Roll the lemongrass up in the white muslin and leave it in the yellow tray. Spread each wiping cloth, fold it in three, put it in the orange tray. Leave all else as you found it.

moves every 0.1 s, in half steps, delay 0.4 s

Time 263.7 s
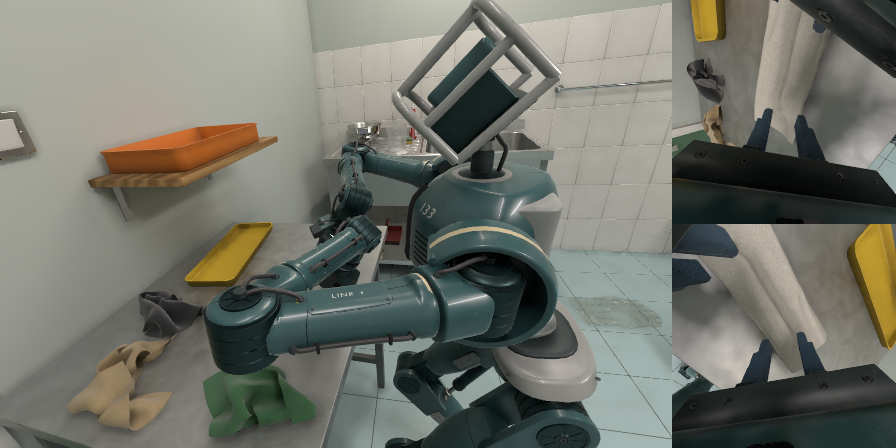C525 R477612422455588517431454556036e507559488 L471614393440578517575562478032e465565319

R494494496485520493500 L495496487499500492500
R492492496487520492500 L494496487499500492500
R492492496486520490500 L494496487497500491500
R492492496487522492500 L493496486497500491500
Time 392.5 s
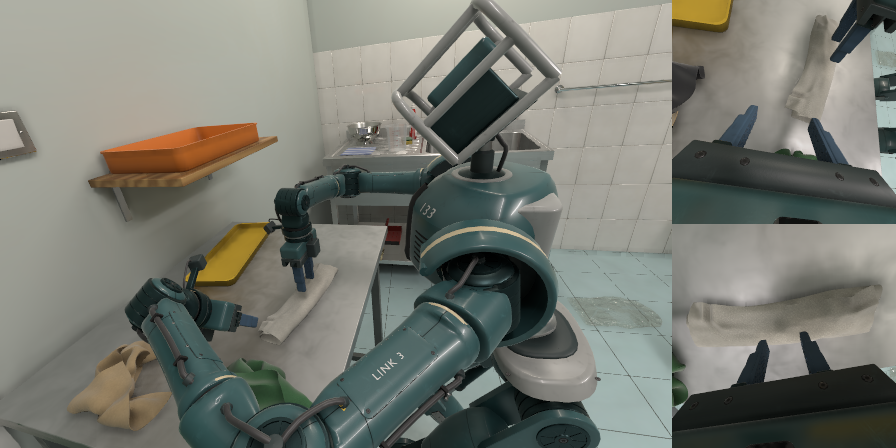C525 R469616410500600500524500597053e500573477 L437609375518576563596501471080e480575287

R508496523500466500500 L512500504483502506500
R506494523500466500500e511490520 L512500504484504508500
R507496525500466500500 L511500502484504508500
R508496525500468500500 L511500502485502505500
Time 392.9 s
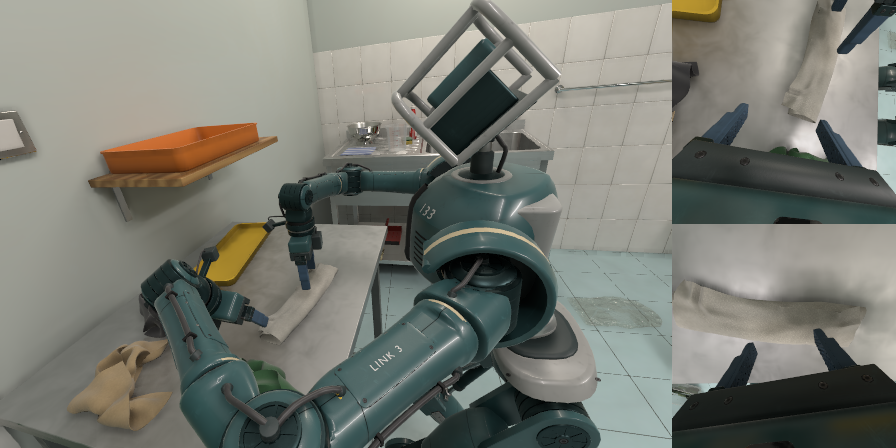C525 R470615415500600500500500600089e502573482 L440609375515583553595502470095e478572288

R508496525500468500500 L512502504485502505500
R508496525500466500500 L512504504483502506500
R508500525502466499500 L512506504483502506500
R508502525503468501500 L513508506485504505500
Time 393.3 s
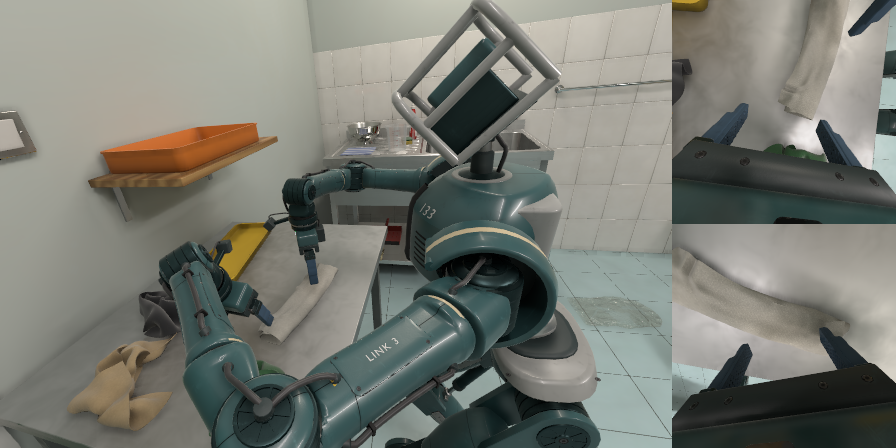C525 R472614420500600500475500597095e505572486 L442609376512590543595502468095e477570291

R508504525501468502500 L512508504485504505500
R507504527500466500500 L512506504485502505500
R507504527500466500500 L511506507483502506500
R509504526500468500500 L513508506483504506500
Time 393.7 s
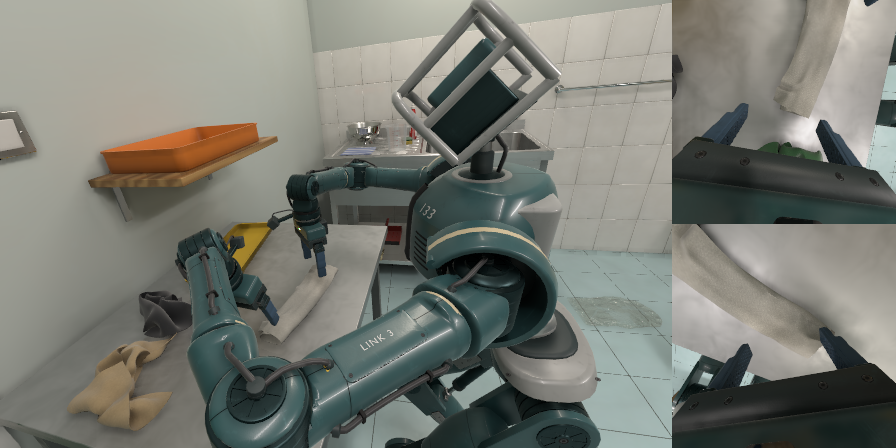C525 R473613425500600501452499588095e508573491 L445611377509595531594502465095e475568294

R509504526500468500500 L512508504485502505500
R507504525500468500500 L510506503485502505500
R507504525500470500500 L510506505485502505500
R508504523500472500500 L510506505487502505500
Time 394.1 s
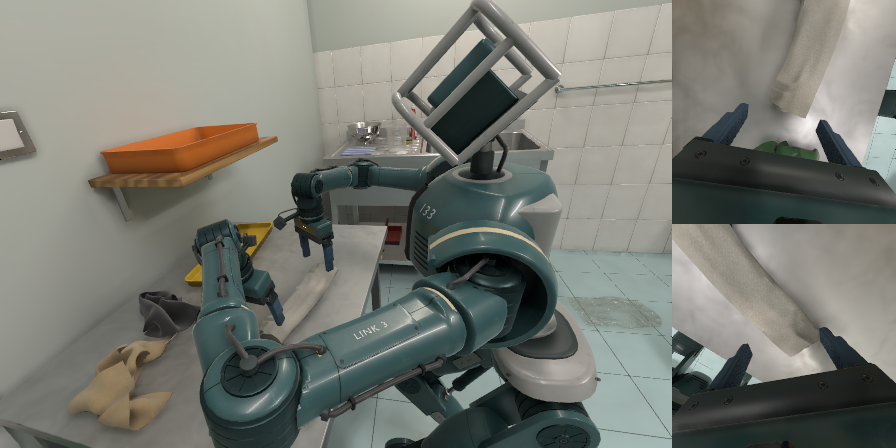C525 R475614431500600500431500573095e512574496 L447612378506598519593502463095e472566298

R506502519502474499500 L510504503489502504500
R505502515502480499500 L507504502488502502500
R503502516500482500500e513492513 L505504502490502501500
R503502514500484500500e513494513 L505504502492502503500
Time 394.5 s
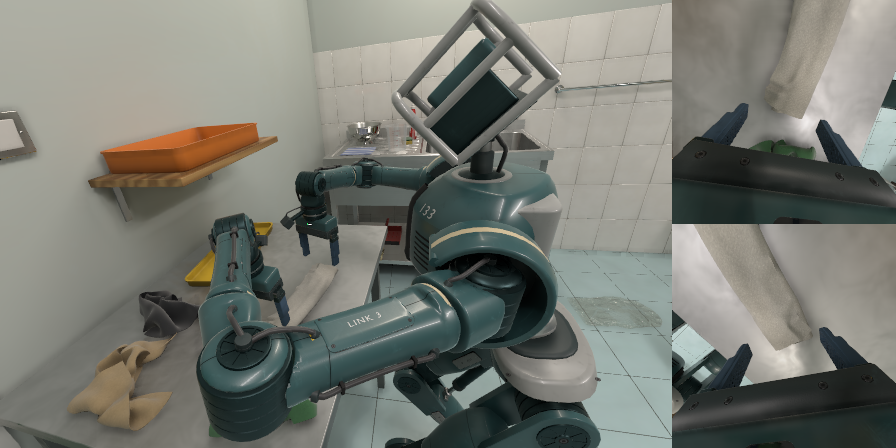C525 R477615436500600500417500555095e515575500 L449613379502600509592501462095e470564303

R503500509501488502500 L505502502494502502500
hold
R501500502500498500500
R500500500
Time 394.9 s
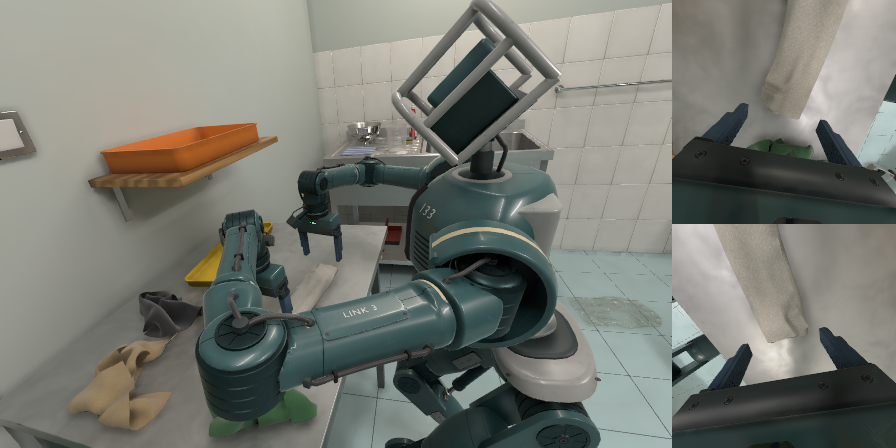C525 R477615440500600500410500543095e518574502 L451614380501600501592500460095e469563306

hold
hold
R499524498 L498526501
R498550494 L497550499501500502500
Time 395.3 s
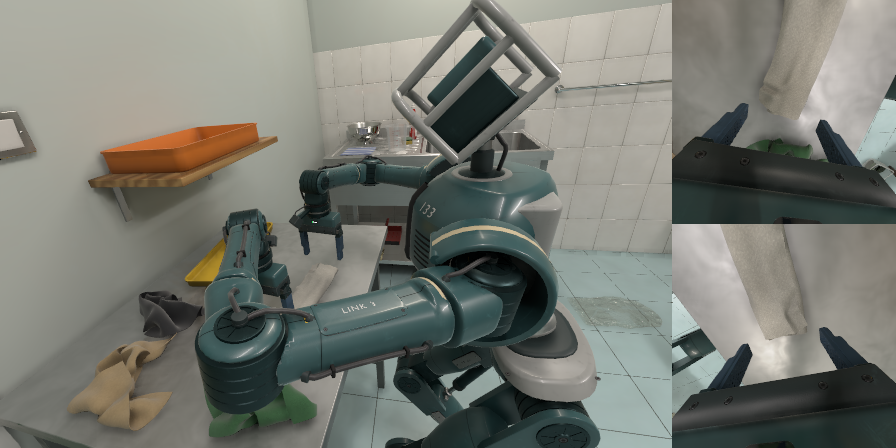C525 R478616440500600500408500540095e518574503 L451614380501600500592500460095e469562307

R498562494499500498500 L497564499e499520498
R498554494 L497556499
R499532498 L498534501
hold
R500502500
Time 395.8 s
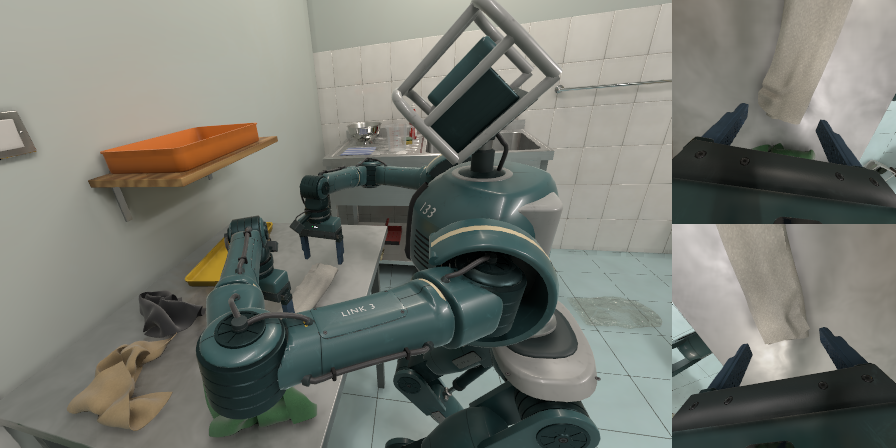C525 R478622440500600500408500540095e518579502 L451621380500600500592500460095e468566307

L500500500
R500500500500500500497 L500500500500500500497
hold
hold
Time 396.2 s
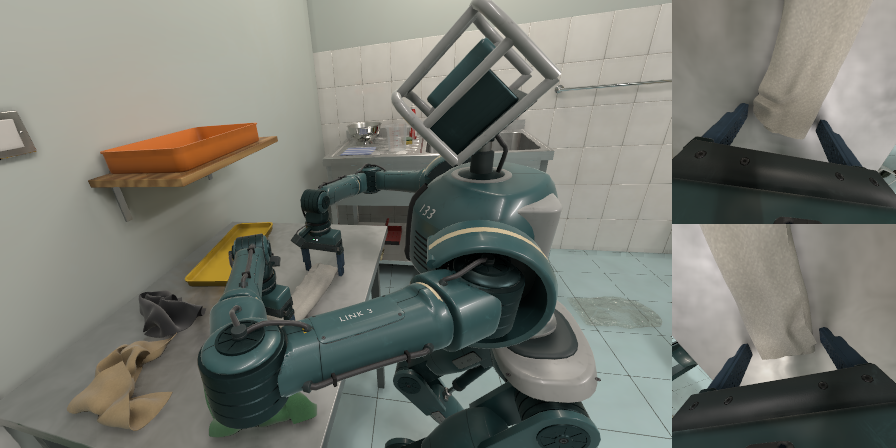C525 R478628439500600500408500540095e518581502 L450627380500600500592500460095e468567307

R500500500500502500497 L500500500500500500497
hold
R500500500500500500497 L500500500500500500497
hold
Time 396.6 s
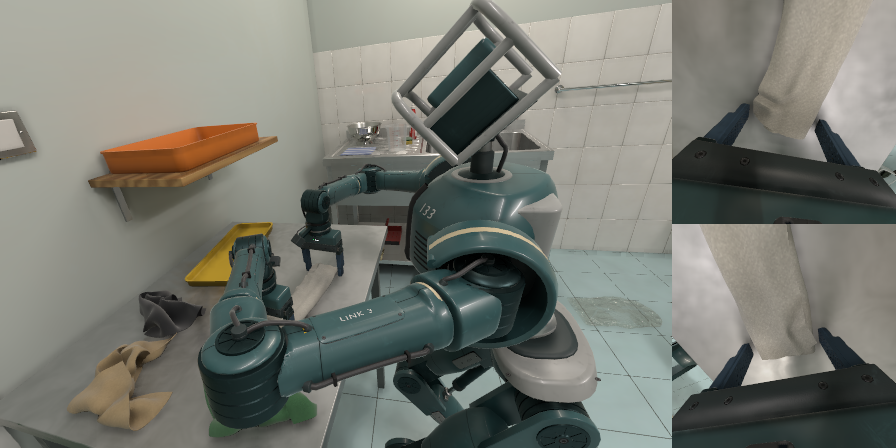C525 R478628439500600500408500540092e518581502 L450627380500600500592500460092e468567307

R500500500500500500497 L500500500500500500497
hold
R500500500500500500497 L500500500500500500497
hold
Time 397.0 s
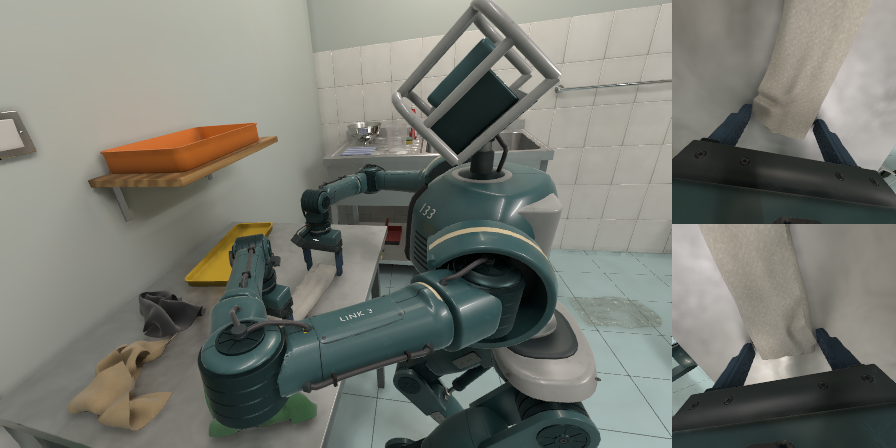C525 R477628439500600500409500541086e518581502 L450627380500600500592500460086e468567307

R500500500500500500497 L500500500500500500497
hold
R500500500500500500497 L500500500500500500497
hold
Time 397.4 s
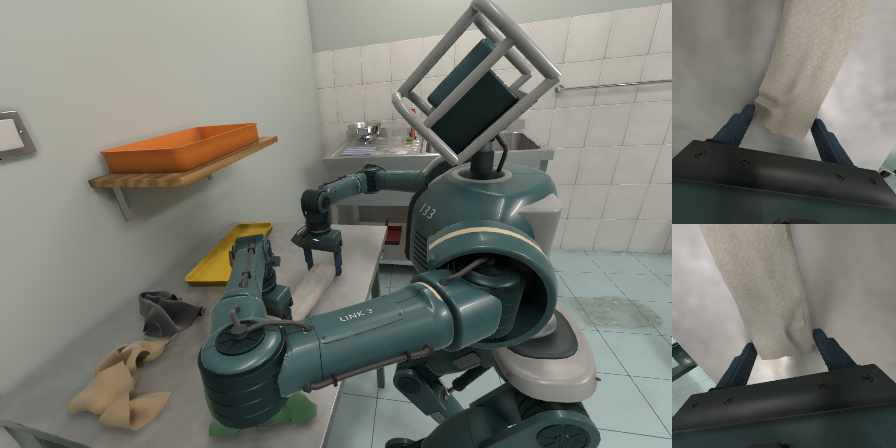C525 R477628439500600500409500541080e518581502 L450627380500600500592500460080e468567307

R500500500500500500497 L500500500500500500497
hold
R500500500500500500497 L500500500500500500497
hold
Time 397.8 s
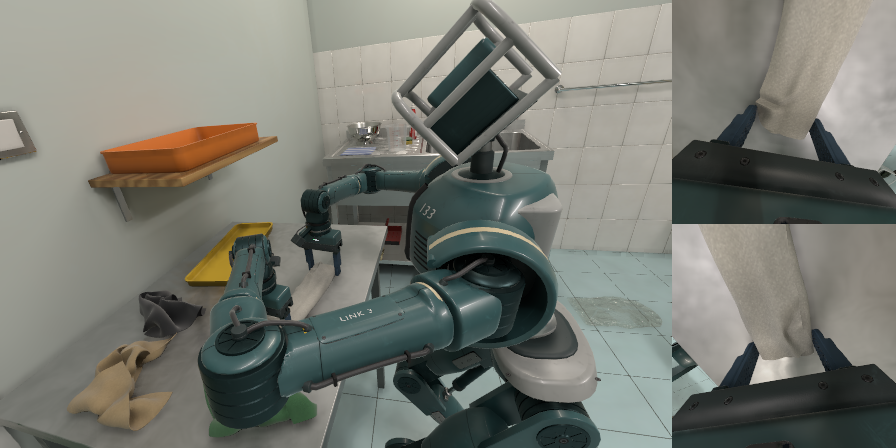C525 R477628439500600500409500541074e518581502 L450627380500600500592501460074e468567307

R500500500500500500497 L500500500500500500497
hold
R500500500500500500497 L500500500500500500497
hold
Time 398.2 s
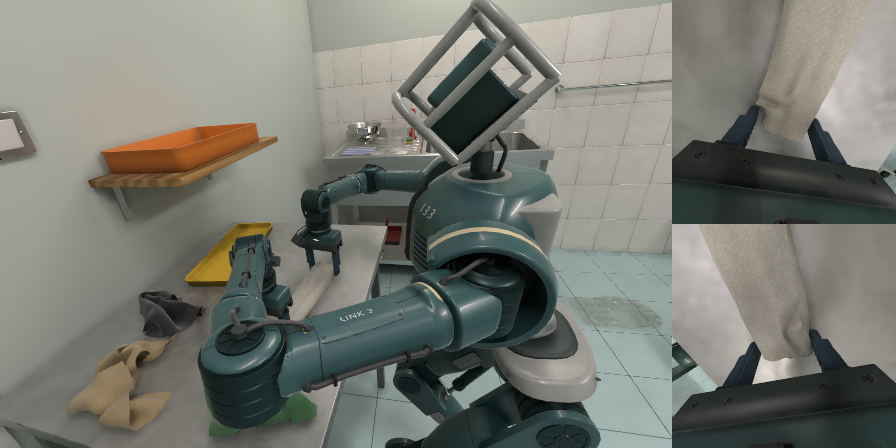C525 R477628439500600500409500541068e518581502 L450627380500600500592501460068e468567307

R500500500500500500497 L500500500500500500497
hold
R500500500500500500497 L500500500500500500497
hold
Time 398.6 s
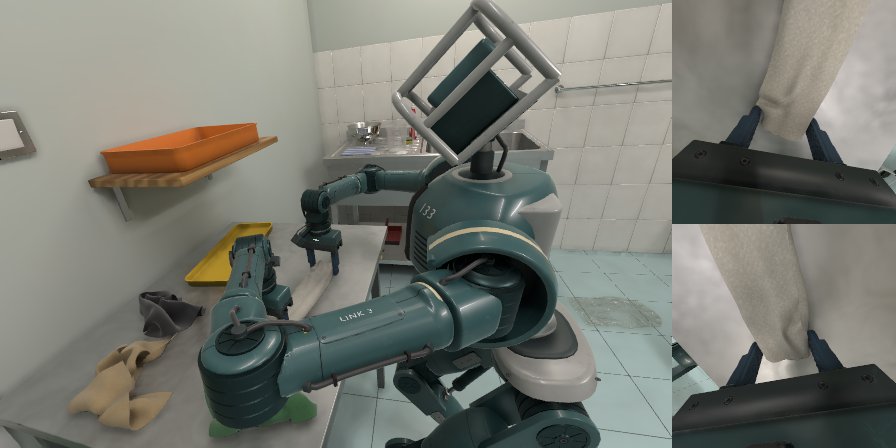C525 R477628439500600500409500541062e518581502 L450627380500600500592501460062e468567307

R500500500500500500497 L500500500500500500497
hold
R500500500500500500497 L500500500500500500497
hold
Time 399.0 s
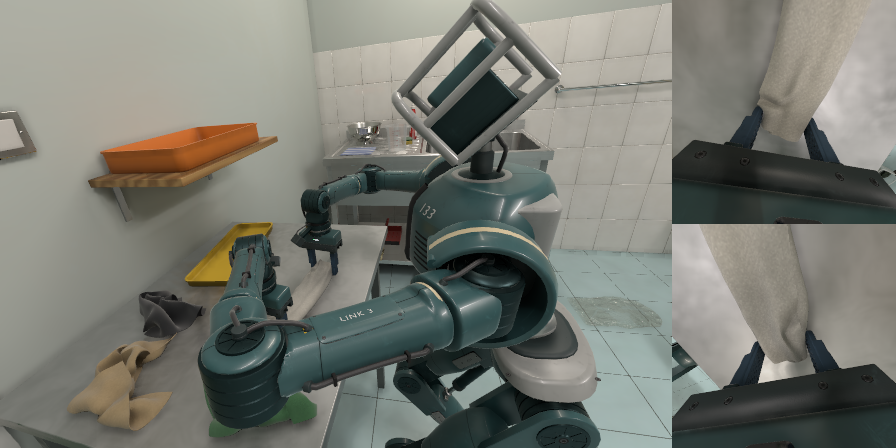C525 R478628439500600500409500541056e518581502 L450627380500600500592501460056e468567307

R500500500500500500497 L500500500500500500497
hold
R500500500500500500497 L500500500500500500497
hold
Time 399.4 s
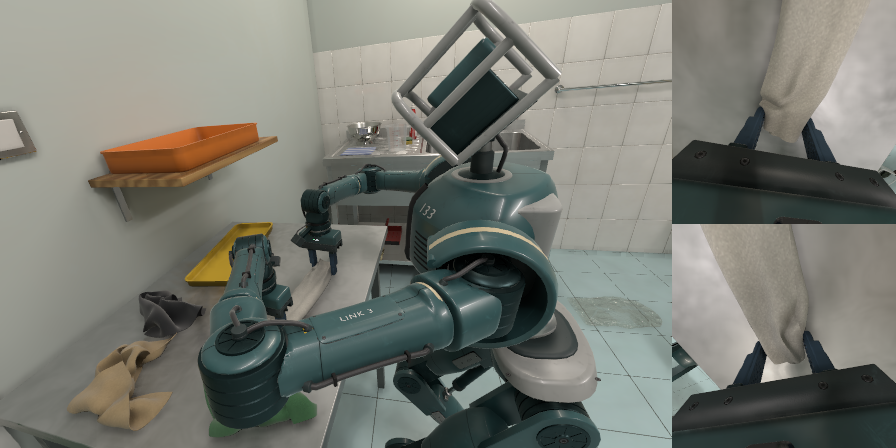C525 R478628439500600500409500541050e518581502 L450627380500600500592501460050e468567307

R500500500500500500497 L500500500500500500497
hold
R500500500500500500497 L500500500500500500497
hold
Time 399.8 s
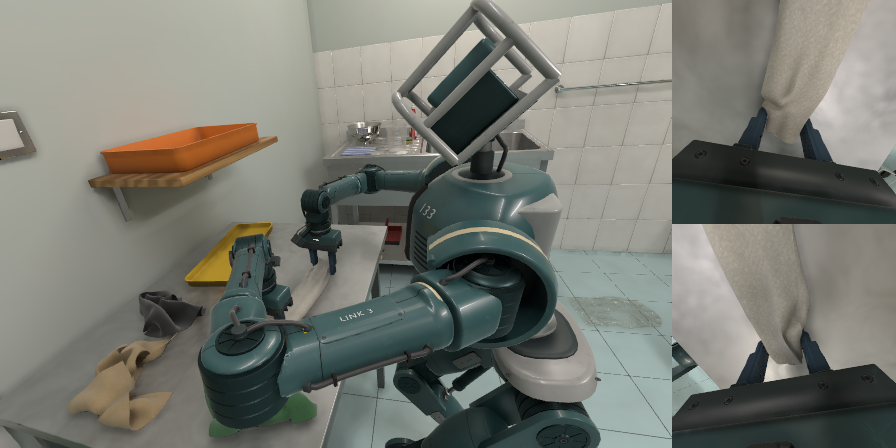C525 R478628439500600500409500541044e518581502 L450627380500600500592501460044e468567307

R500500500500500500497 L500500500500500500497
hold
R500500500500500500497 L500500500500500500497
hold
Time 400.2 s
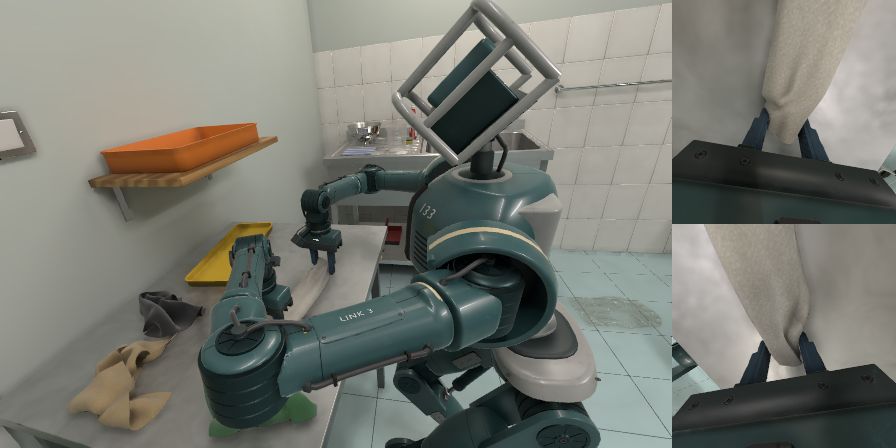C525 R478628439500600500409500541038e518581502 L450627380500600500592501460038e468567307

R500500500500500500497 L500500500500500500497
hold
R500500500500500500497 L500500500500500500497
hold
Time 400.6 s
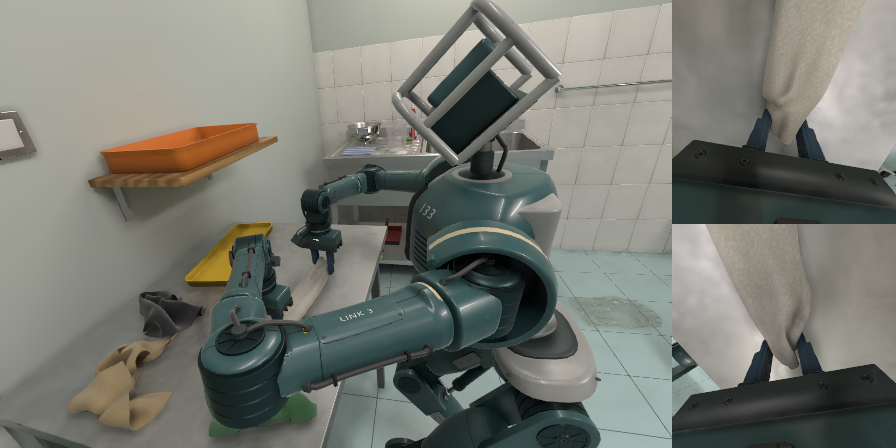C525 R478628439500600500409500541032e518581502 L450627380500600500592501460032e468567307

R500500500500500500497 L500500500500500500497
hold
R500500500500500500497 L500500500500500500497
hold
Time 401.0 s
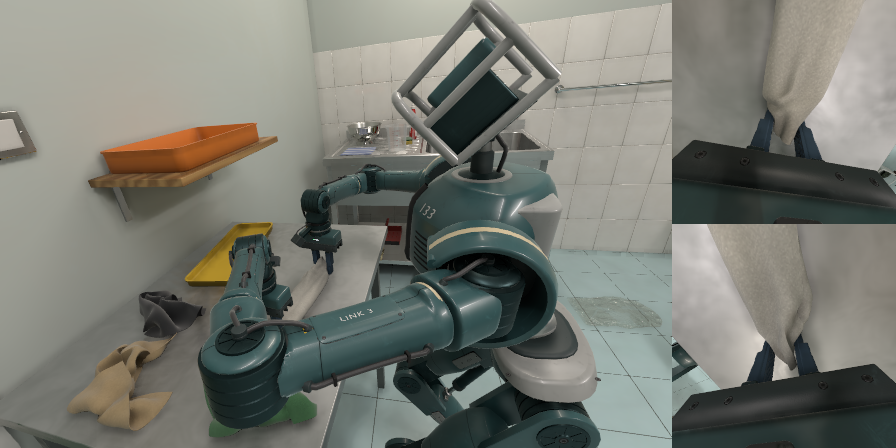C525 R478628439500600500409500541027e518581502 L450627380500600500592501460027e468567307

R500500500500500500497 L500500500500500500497
hold
R500500500500500500497 L500500500500500500497
hold
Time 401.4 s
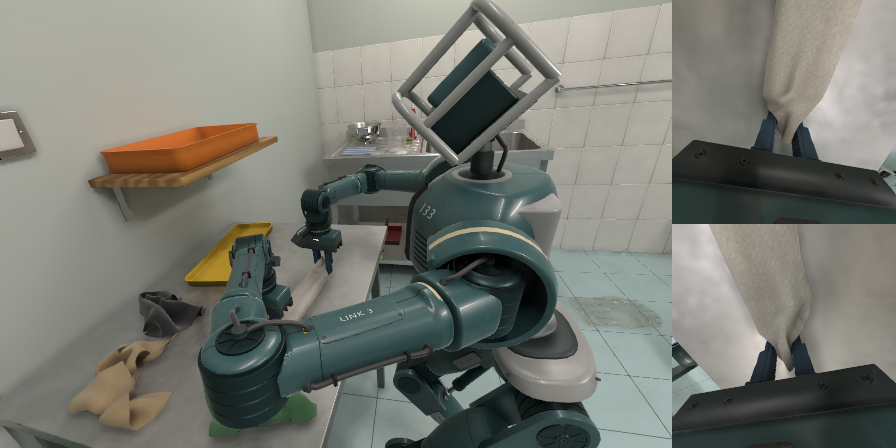C525 R478628439500600500409500541021e518581502 L450627380500600500592501460021e468567307

R500500500500500500497 L500500500500500500497
hold
R500500500500500500497 L500500500500500500497
hold
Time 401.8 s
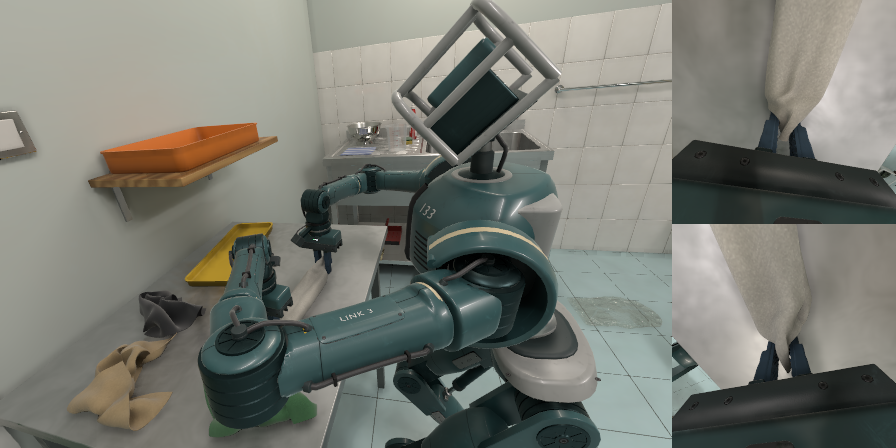C525 R478628439500600500409500541016e518581502 L450627380500600500592501460015e468567307

R500502500500500500497 L499502498500500500497
hold
hold
L500500500
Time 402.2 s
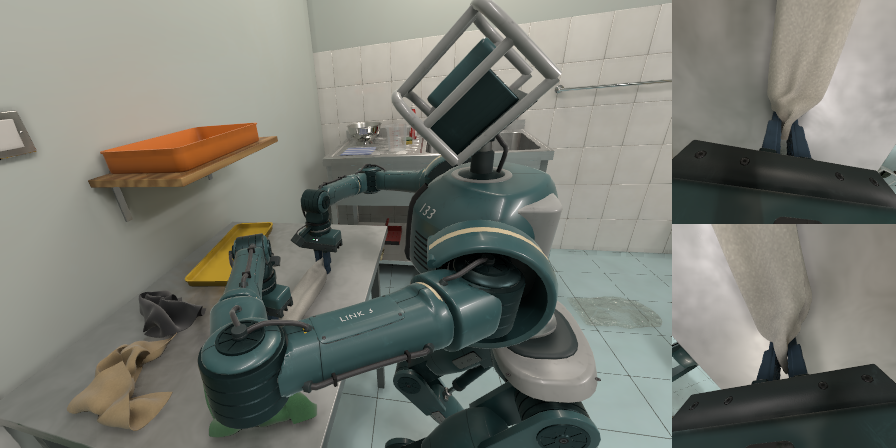C525 R478628439500600500409500541010e518581502 L450627380500600500592501460009e468567307

hold
hold
hold
hold
hold
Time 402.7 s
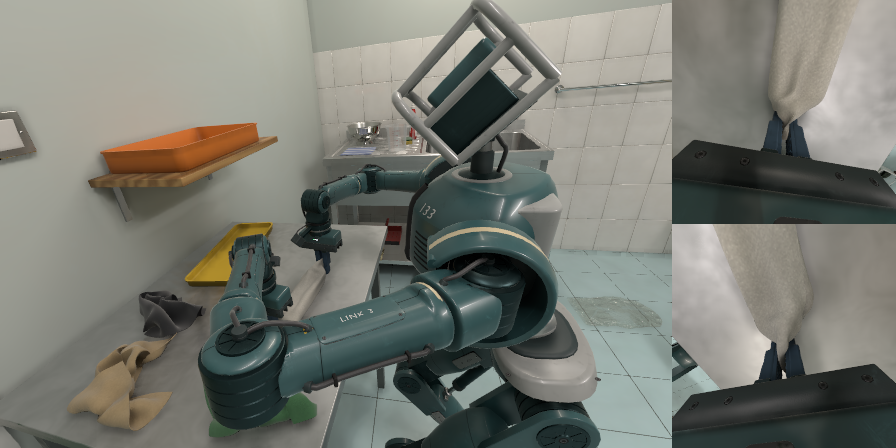C525 R477628439500600500409500541007e518581502 L450627380500600501592501460007e468567306

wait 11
R501496502 L500496500
R501492502 L500492500
R500488500 L500488500
R500484500 L500484500
R498480501 L500482500
R498480501500498500500 L500480500498500501500
R498480501501498502500 L500480500
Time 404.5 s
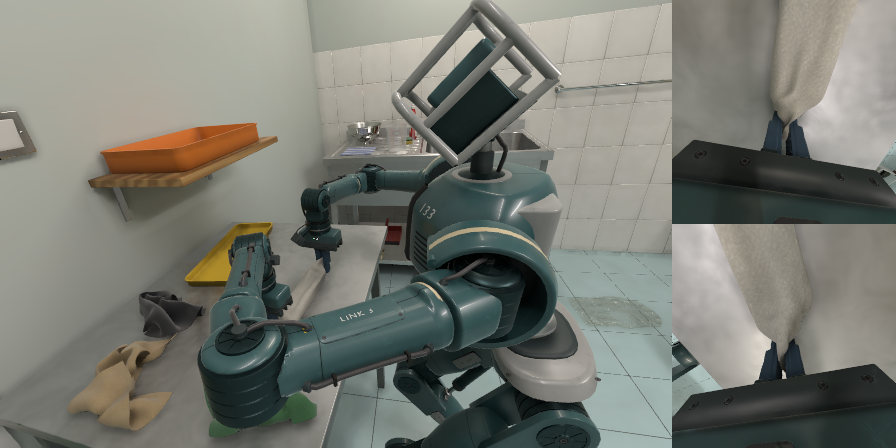C525 R478627439500600500409500541006e518580502 L450626380500600500592500460007e468567307

R497480503501498504500 L499480503501498502500
R496482506503498503500 L499484504501498504500
R492484507504498505500 L498486505502496506500
R490486508503496508500 L498486505502496506500
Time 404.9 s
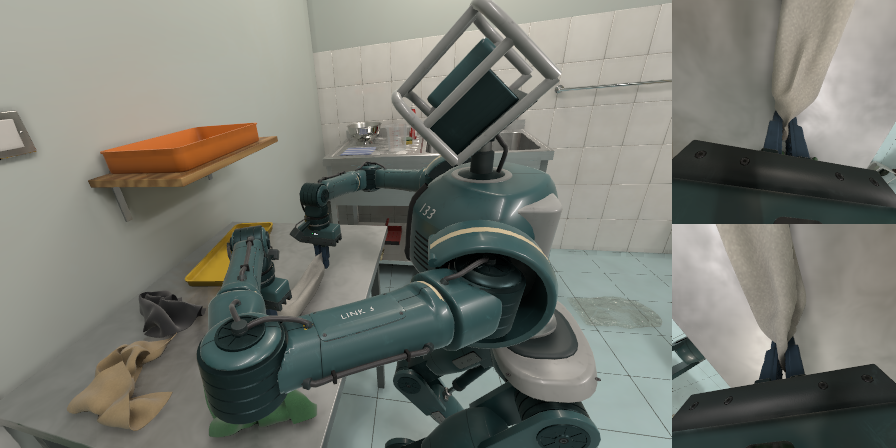C525 R477623439500600500408500540006e518578502 L450622380499600500592500460006e468565307

R491486510503496508500 L498486505503496508500
R489486510503496508500 L498486505503496508500
R488486508503496508500 L498488505504496507500
R490486508503496508500 L498488505504496507500
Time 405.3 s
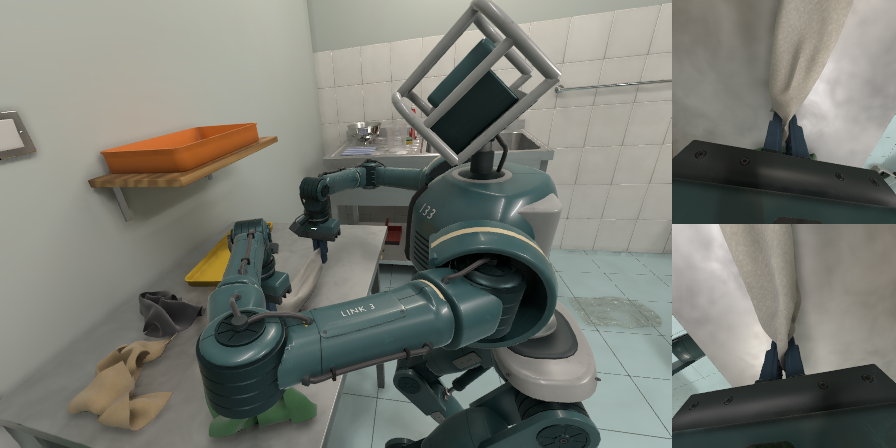C525 R476619441496600502408495538006e518576502 L450619381496600501593504462006e469564307

R490486508503496508500 L498486505503496508500
R489488510503496508500 L498486505503496508500
R489488510503496508500 L498486507503496508500
R490488508503496508500 L498488505503496508500
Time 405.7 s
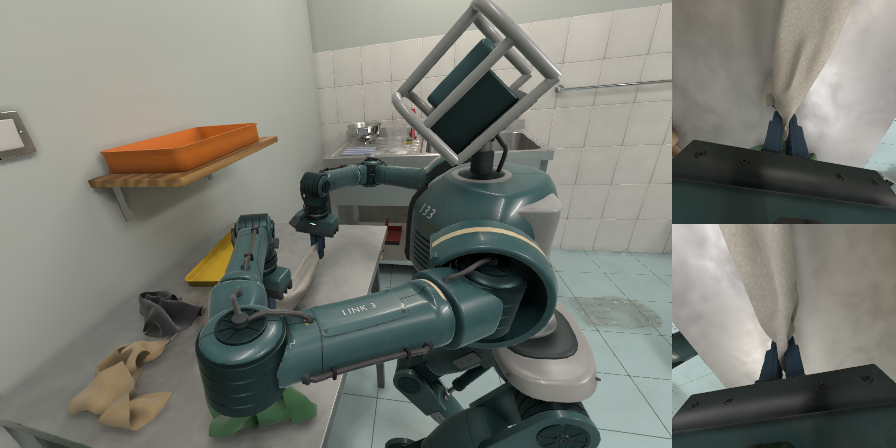C525 R473616442490599504407490535006e519575503 L449616382490599503593510465007e469563306

R492488507503496508500 L498488505502498506500
R492488507502498506500 L497490503502498506500
R493490504502498506500e503488503 L499492503502498506500
R495492504 L499494503501498504500
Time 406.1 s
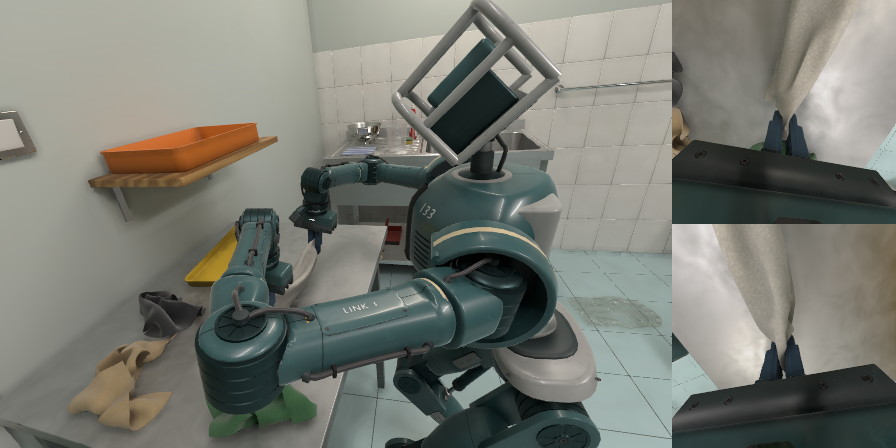C525 R471614444485599505407484532006e520574504 L449613383485599505593516468007e469561306

R497494503503498501500 L499494503501498502500
R497498503
R498500501501500502500
R500500500
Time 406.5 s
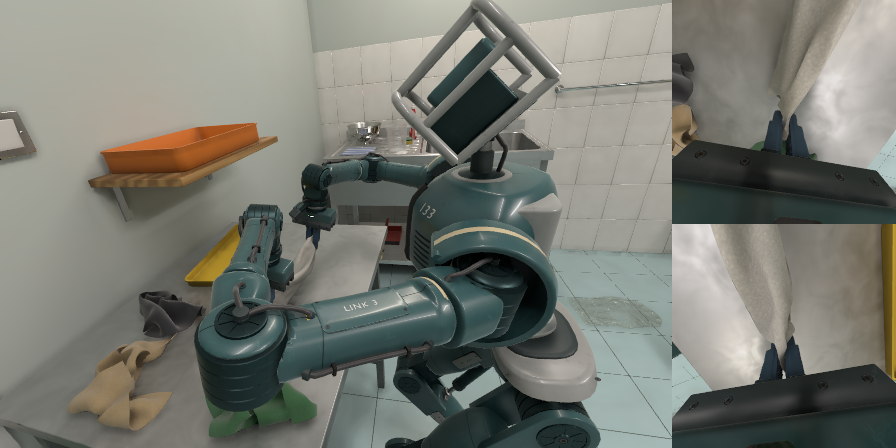C525 R470612445481598506407480530006e520572504 L448611384481598506593520470007e469560306

hold
hold
hold
hold
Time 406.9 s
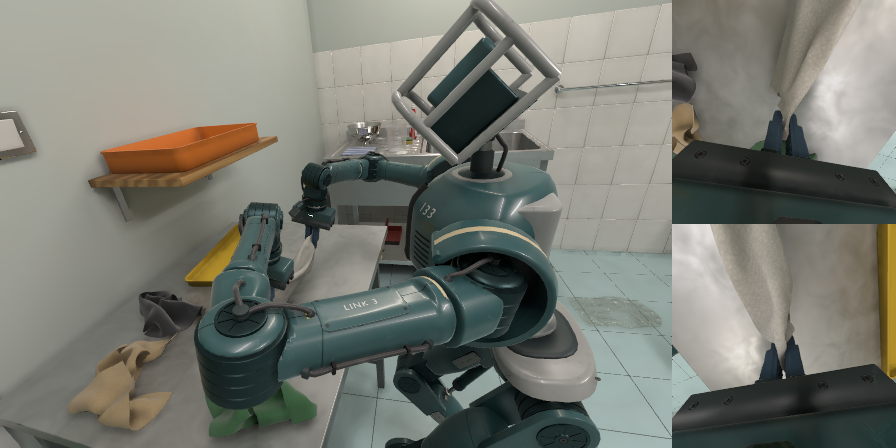C525 R469611446480598507407479530006e520572504 L448611384481598505593520470007e469560306

hold
hold
hold
hold
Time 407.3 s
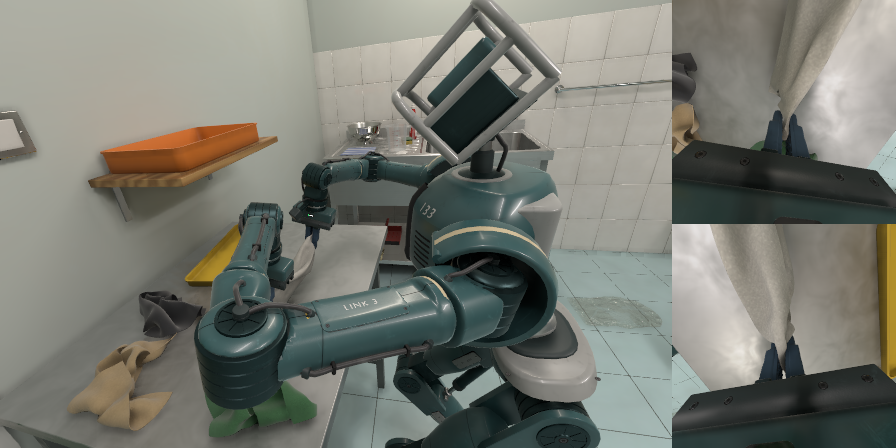C525 R469611446480598507407479530006e520572504 L448611384481598505593520470007e469560306

hold
hold
hold
hold
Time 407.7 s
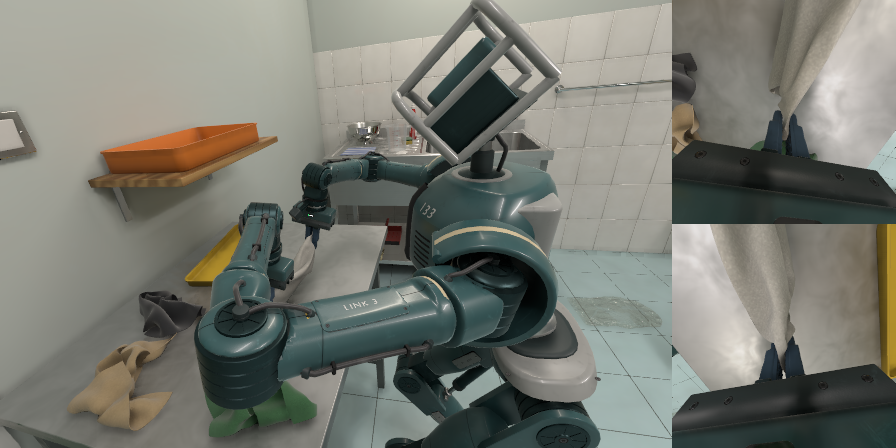C525 R469611446480598507407479530006e520572504 L448611384481598505593520470007e469560306

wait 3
R500504500499500498500
R500506500 L498500501502502499500
R500510500499502496500 L494502502501504497500
R500512500 L494502502
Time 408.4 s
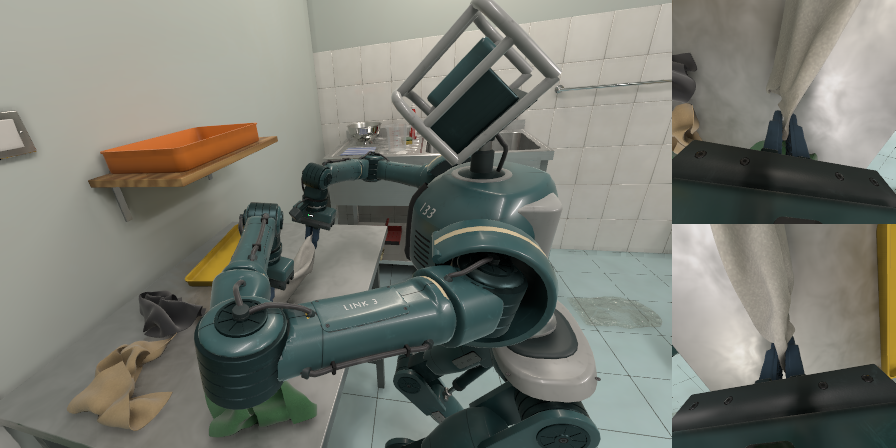C525 R469611446480598507407479530006e520572504 L448611384481598505593520470007e469560306

R498514501499502496500 L494502502499504498500
R498516501499502496500 L492504503499504498500
R500516500499502496500 L491506503499504496500
R500516500497502497500 L489508504
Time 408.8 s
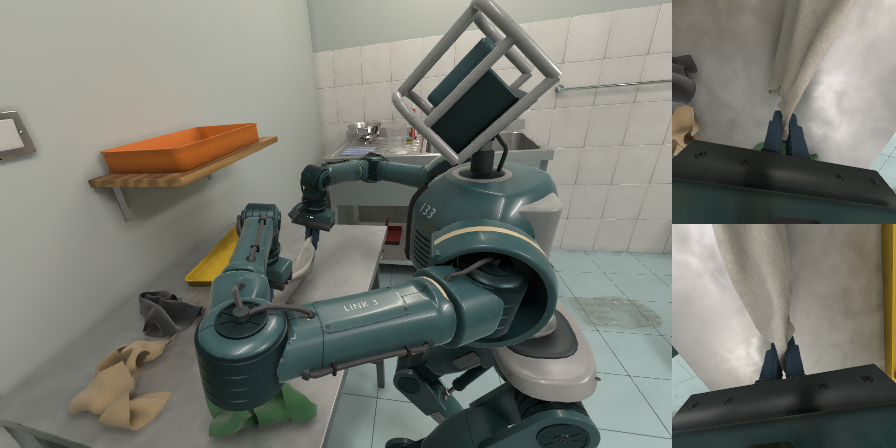C525 R469613446482598506407481531006e520573504 L447611384482598506593519469007e469560306

R498518501496502495500 L488508502499502498500
R498518501498502494500 L488508502499502498500
R499516498498502494500 L487508505499502498500
R500514500498502494500 L487510505499504498500
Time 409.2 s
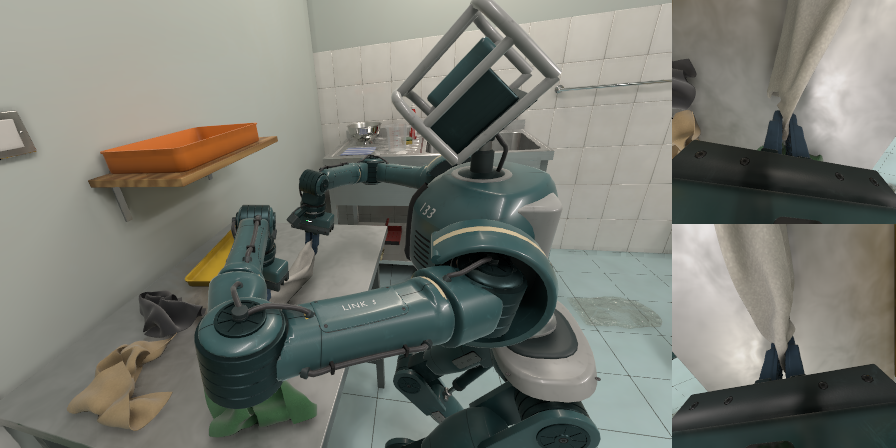C525 R469617446485599505407484532006e520574504 L446612385484599506593517466007e468561308

R498514501498502494500 L489510504499504498500
R498514501498504494500 L489510504499502496500
R498514501498504494500 L491510503499502496500
R498514501498502494500 L491512503
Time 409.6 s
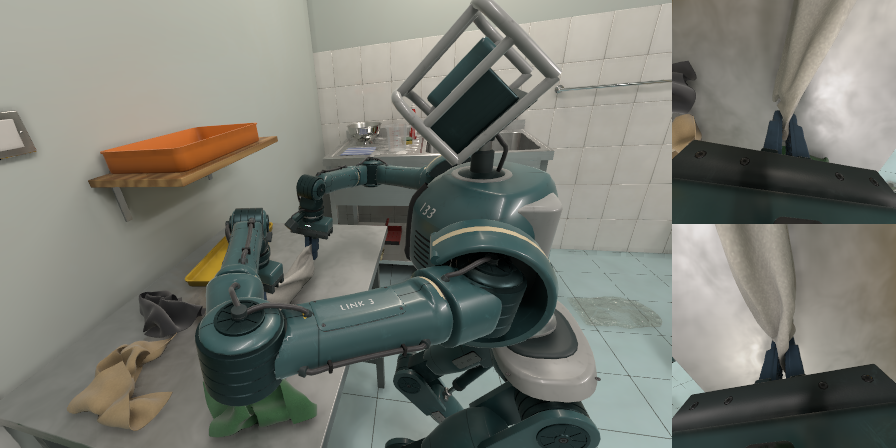C525 R469620446489599504407489534006e520576504 L443614386486599506592515464007e468562309

R498512501498502494500 L491514503499502498500
R500512500496504495500 L491512503499502496500
R500512500496504495500 L493512504499502496500
R498512501498504494500 L493512504
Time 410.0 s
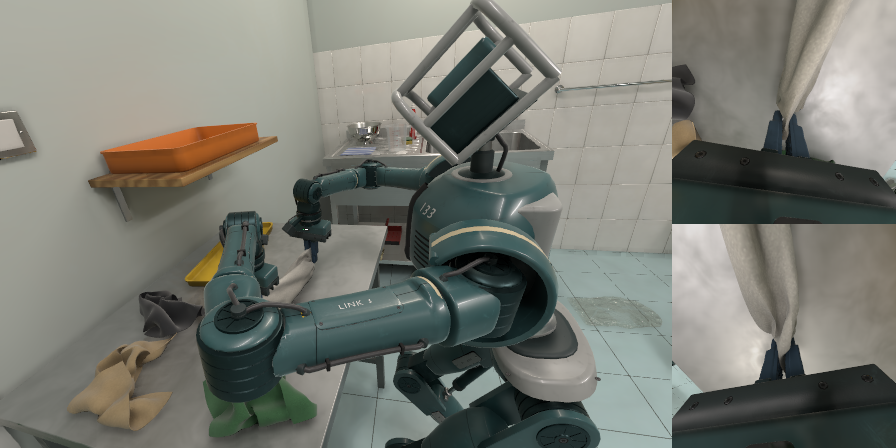C525 R468623446494600502407493536006e519578503 L441616386488599505592513463007e467564311

R498510501 L492510503499502498500
R500510500499502496500 L492508501
R500506500 L496506501499502498500
R500504500499502498500 L496504501
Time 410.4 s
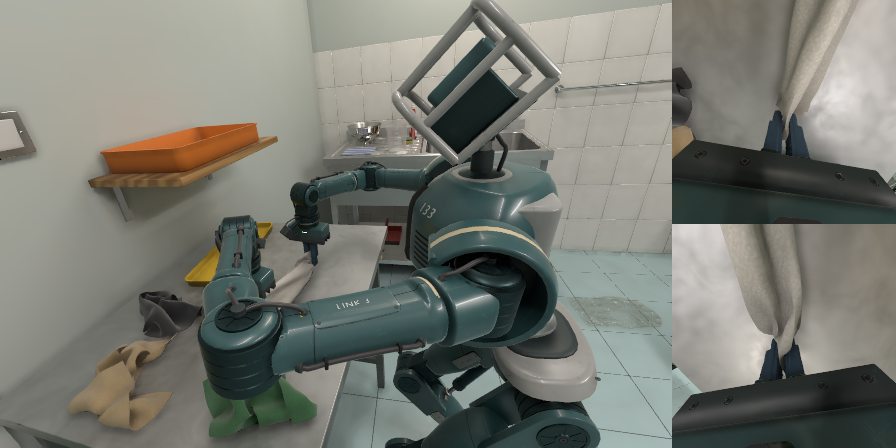C525 R468626446498600501408498539006e519579502 L439619387491599505592510461007e466565313

L498502501
R500502500
hold
hold
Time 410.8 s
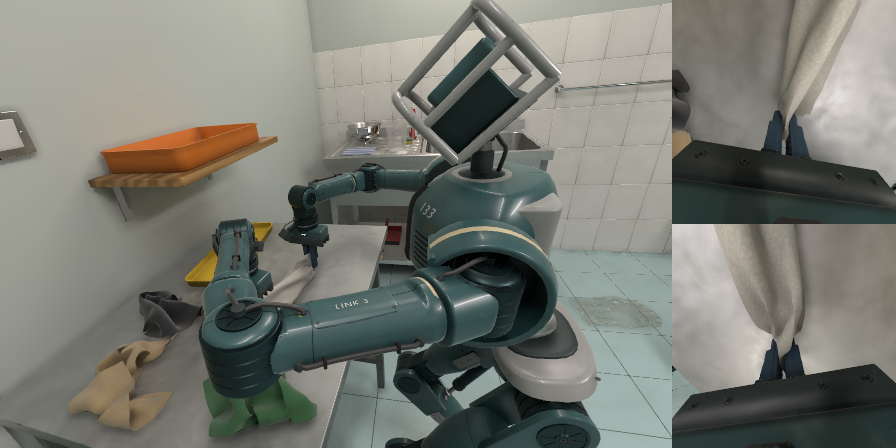C525 R468627446500600500408500540006e518580502 L438620387492600504591509460007e466566314

hold
L498500501
L494500502e499492504
L492502503498500501500
L492500503
L492502503
L491502503
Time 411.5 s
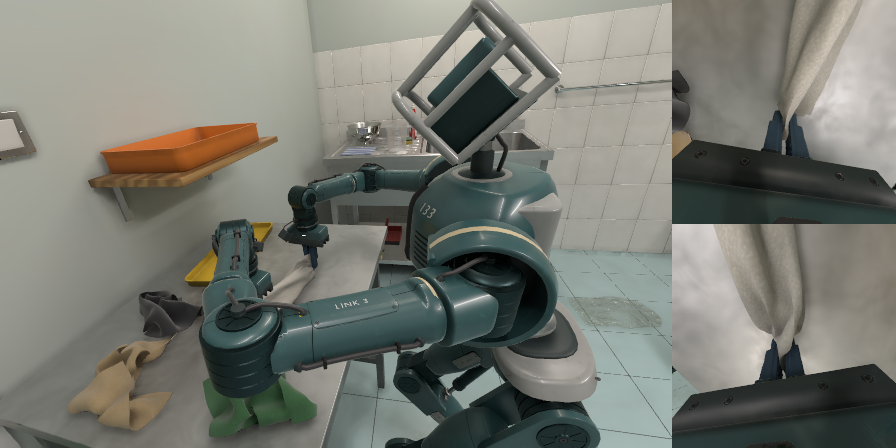C525 R468627446500600500408500540006e518580502 L437621388492600504591509460007e466565314

L491502503
L491502503
L492502503
L494500502
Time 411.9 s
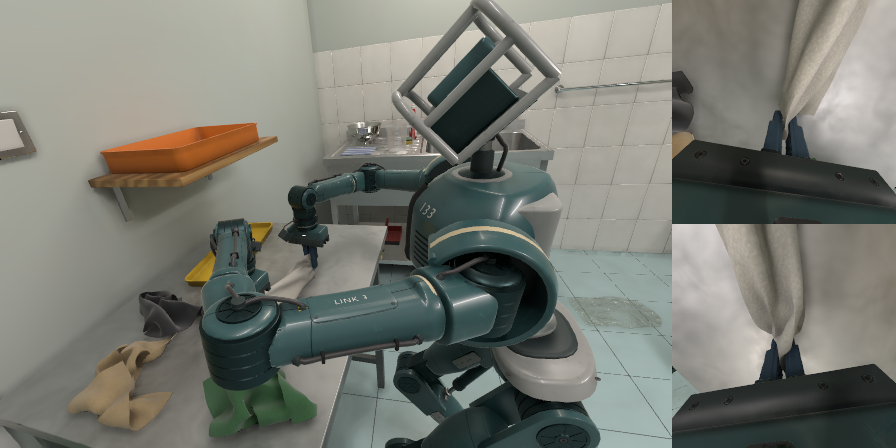C525 R468627446500600500408500540006e518580502 L436621388492600503591509460007e466565316

hold
hold
hold
R500500500500500500534 L500500500500500500523
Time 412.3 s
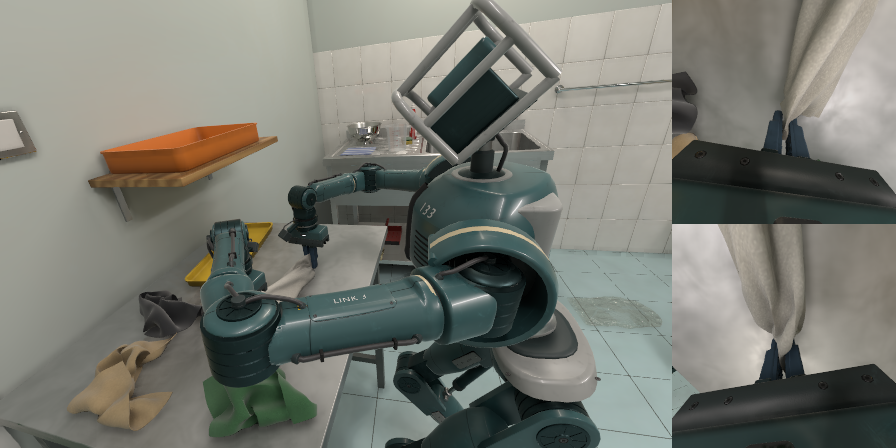C525 R468627446500600500408500540006e518580502 L434621389492600503591509460007e465565317

hold
hold
hold
hold
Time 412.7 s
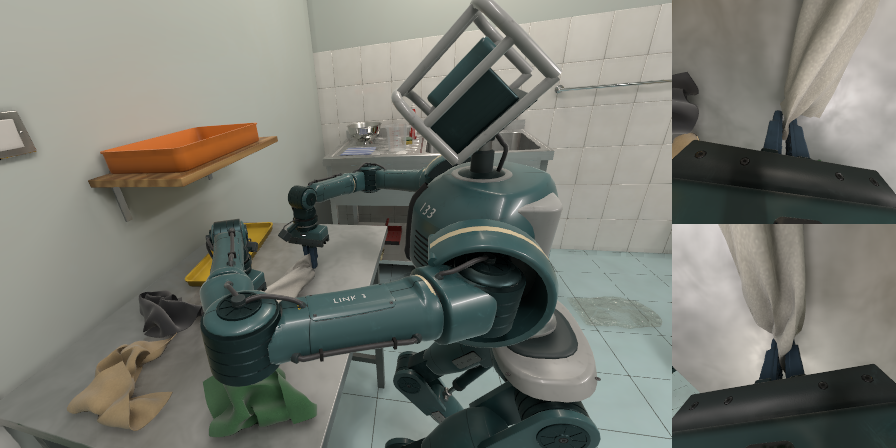C525 R468627446500600500408500540008e518580502 L434621389492600504591509460007e465565317

hold
hold
hold
hold
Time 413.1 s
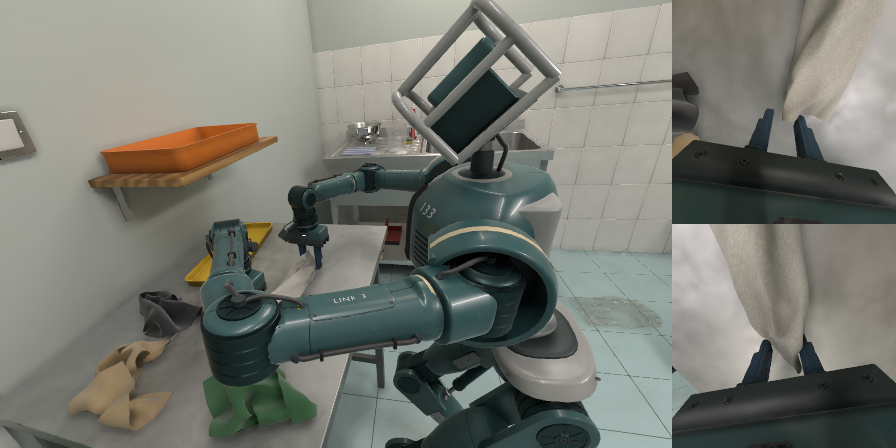C525 R468627446500600500408500540040e518580502 L434621389492600504591509460030e465565317

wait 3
R500482500500500500540 L499484498499500498540
R501462502500500500540 L499464498499500496540
R501446502500500500540 L502450499498500494540
R499440498500500500540 L510448503496500495540
R494440487500500500539 L523456513496502495540
